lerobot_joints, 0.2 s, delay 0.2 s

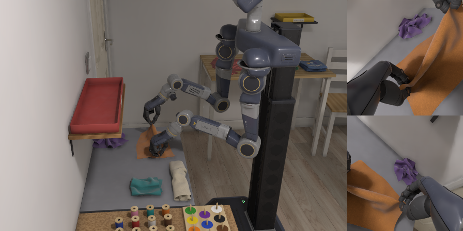R joints 27 8 -41 111 -1 -78 10, 468 -133 91, 4 0 -100, 99 10 4, 0, tips 16 42 123, 24 55 125, 6 53 124, -10 43 56, -22 42 51. L joints -21 1 -6 100 -12 -64 20, 446 54 14, 4 -1 -100, -99 15 -4, 0, tips 17 -42 122, 24 -55 124, 7 -55 124, -10 -43 56, -22 -42 51. Torso joints 580. Base. Camera 524 1514 942, -9 -89 -44, -100 10 0
{"right_j1.pos": 27.2, "right_j2.pos": 8.3, "right_j3.pos": -41.1, "right_j4.pos": 110.7, "right_j5.pos": -0.8, "right_j6.pos": -78.0, "right_j7.pos": 9.8, "right_grip.pos": 0, "right_thumb_x.pos": 16.1, "right_thumb_y.pos": 42.3, "right_thumb_z.pos": 122.6, "right_index_x.pos": 23.6, "right_index_y.pos": 54.7, "right_index_z.pos": 125.1, "right_middle_x.pos": 5.7, "right_middle_y.pos": 53.3, "right_middle_z.pos": 123.8, "right_ring_x.pos": -9.9, "right_ring_y.pos": 42.8, "right_ring_z.pos": 56.1, "right_little_x.pos": -21.8, "right_little_y.pos": 41.6, "right_little_z.pos": 51.1, "left_j1.pos": -20.9, "left_j2.pos": 1.0, "left_j3.pos": -5.5, "left_j4.pos": 100.1, "left_j5.pos": -12.4, "left_j6.pos": -63.9, "left_j7.pos": 19.8, "left_grip.pos": 0, "left_thumb_x.pos": 16.6, "left_thumb_y.pos": -41.7, "left_thumb_z.pos": 121.9, "left_index_x.pos": 23.9, "left_index_y.pos": -55.1, "left_index_z.pos": 124.4, "left_middle_x.pos": 6.6, "left_middle_y.pos": -55.0, "left_middle_z.pos": 123.6, "left_ring_x.pos": -9.6, "left_ring_y.pos": -42.7, "left_ring_z.pos": 56.0, "left_little_x.pos": -21.8, "left_little_y.pos": -41.6, "left_little_z.pos": 51.1, "t1.pos": 579.5, "forward.pos": 0.0, "left.pos": 0.0, "turn_left.pos": 0.0}

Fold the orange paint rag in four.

{"right_j1.pos": 27.2, "right_j2.pos": 8.3, "right_j3.pos": -41.1, "right_j4.pos": 110.7, "right_j5.pos": -0.8, "right_j6.pos": -78.0, "right_j7.pos": 9.8, "right_grip.pos": 0, "right_thumb_x.pos": 17.1, "right_thumb_y.pos": 56.8, "right_thumb_z.pos": 116.6, "right_index_x.pos": 21.7, "right_index_y.pos": 45.1, "right_index_z.pos": 121.3, "right_middle_x.pos": 5.4, "right_middle_y.pos": 45.5, "right_middle_z.pos": 119.9, "right_ring_x.pos": -10.0, "right_ring_y.pos": 42.9, "right_ring_z.pos": 56.4, "right_little_x.pos": -20.9, "right_little_y.pos": 41.7, "right_little_z.pos": 51.9, "left_j1.pos": -20.9, "left_j2.pos": 1.5, "left_j3.pos": -5.5, "left_j4.pos": 100.9, "left_j5.pos": -12.1, "left_j6.pos": -65.5, "left_j7.pos": 19.4, "left_grip.pos": 0, "left_thumb_x.pos": 17.4, "left_thumb_y.pos": -59.8, "left_thumb_z.pos": 113.8, "left_index_x.pos": 21.6, "left_index_y.pos": -44.4, "left_index_z.pos": 120.4, "left_middle_x.pos": 6.0, "left_middle_y.pos": -46.2, "left_middle_z.pos": 119.4, "left_ring_x.pos": -9.7, "left_ring_y.pos": -42.9, "left_ring_z.pos": 55.9, "left_little_x.pos": -21.2, "left_little_y.pos": -40.8, "left_little_z.pos": 51.9, "t1.pos": 579.4, "forward.pos": 0.0, "left.pos": 0.0, "turn_left.pos": 0.0}
